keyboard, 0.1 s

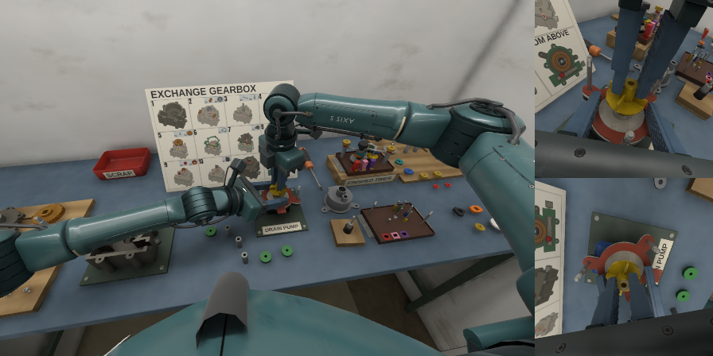R 28 385 374, 0 100 -1, 56 -1 -83, 14. L 22 421 369, 76 40 50, 55 0 -83, 58. Base. Head -9 45. Camera 1354, 0 70 71, 100 0 0

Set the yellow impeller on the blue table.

R> r8 x14
